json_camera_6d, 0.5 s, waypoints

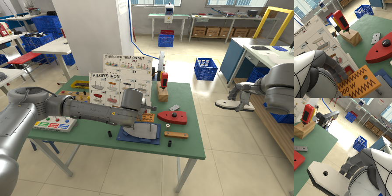R 405 29 598, 0 76 65, 14 -64 76, 44, tips 14 21 134, 27 81 135, 7 81 136, -11 46 60. L -30 92 708, -1 76 65, -12 65 -75, 38, tips 15 -26 135, 26 -79 135, 7 -82 136, -12 -47 60. Base. Head 8 40. Camera 693, 0 -76 -65
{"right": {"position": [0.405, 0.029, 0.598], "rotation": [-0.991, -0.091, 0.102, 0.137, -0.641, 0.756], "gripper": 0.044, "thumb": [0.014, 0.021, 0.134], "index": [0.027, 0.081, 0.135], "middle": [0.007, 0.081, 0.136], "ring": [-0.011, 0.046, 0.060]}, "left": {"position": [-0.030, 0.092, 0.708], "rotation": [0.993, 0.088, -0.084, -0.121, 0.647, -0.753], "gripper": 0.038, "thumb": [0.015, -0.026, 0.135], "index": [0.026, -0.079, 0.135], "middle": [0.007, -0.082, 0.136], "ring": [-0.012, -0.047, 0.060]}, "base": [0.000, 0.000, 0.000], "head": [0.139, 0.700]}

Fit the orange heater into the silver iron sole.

{"right": {"position": [0.405, 0.028, 0.597], "rotation": [-0.991, -0.091, 0.102, 0.136, -0.641, 0.755], "gripper": 0.030, "thumb": [0.014, 0.052, 0.125], "index": [0.025, 0.065, 0.132], "middle": [0.006, 0.065, 0.131], "ring": [-0.011, 0.046, 0.060]}, "left": {"position": [-0.031, 0.141, 0.750], "rotation": [0.993, 0.088, -0.084, -0.121, 0.647, -0.753], "gripper": 0.023, "thumb": [0.018, -0.060, 0.123], "index": [0.024, -0.065, 0.132], "middle": [0.006, -0.065, 0.130], "ring": [-0.012, -0.047, 0.060]}, "base": [0.000, 0.000, 0.000], "head": [0.138, 0.700]}
